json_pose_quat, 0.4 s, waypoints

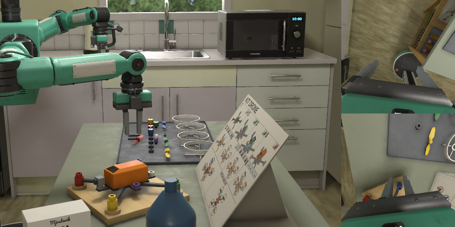R 410 -554 921, 0 0 -100, 100 9 0, 27. L 417 276 1023, 0 0 -100, 0 -100 0, 110. Base. Camera 158 -2013 1341, 24 94 -24, 97 -25 -1
{"right": {"position": [0.410, -0.554, 0.921], "rotation": [0.001, -0.675, -0.737, 0.002], "gripper": 0.027}, "left": {"position": [0.417, 0.276, 1.023], "rotation": [0.000, -1.000, 0.000, 0.001], "gripper": 0.110}, "base": [0.000, 0.000, 0.000]}

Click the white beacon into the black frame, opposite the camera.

{"right": {"position": [0.475, -0.423, 0.913], "rotation": [0.002, -0.616, -0.788, 0.002]}, "left": {"rotation": [-0.001, -1.000, 0.000, 0.001]}}
